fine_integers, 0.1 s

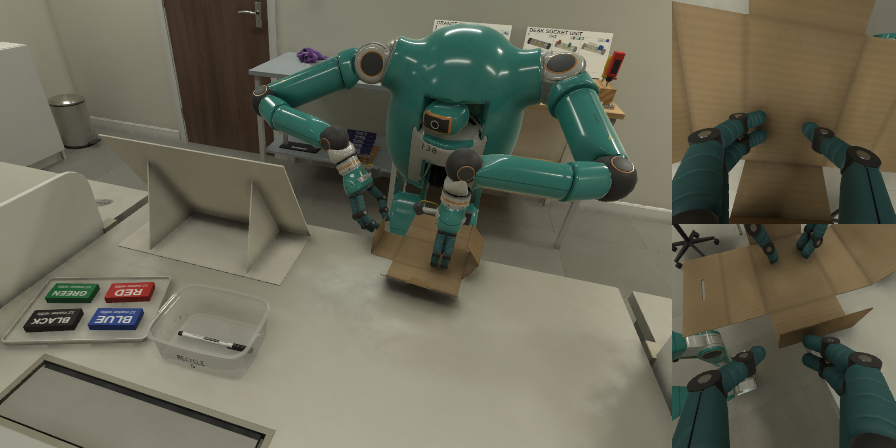R 356 -132 781, 22 61 -76, 94 -35 -1, 40, tips 0 -29 146, 12 28 146, -12 28 146. L 433 33 768, -2 -2 -100, -100 3 2, 39, tips 0 29 146, 12 -27 146, -12 -27 146. Base. Camera 1223 -10 1345, -80 -22 -56, -29 96 4
35555,-13245,78141,-21575,-14992,-7804,4027,0,-2932,14589,1152,2828,14593,-1151,2783,14631,43299,3314,76846,21714,-22279,-58,3907,0,2912,14574,1152,-2736,14633,-1151,-2675,14607,0,0,0

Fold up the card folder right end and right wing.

34572,-14528,76308,-21909,-13480,-9160,4046,0,-2931,14595,1152,2828,14693,-1151,2746,14610,43253,3323,76556,21688,-22224,-134,4061,0,2890,14570,1152,-2759,14702,-1151,-2952,14709,-10,10,3
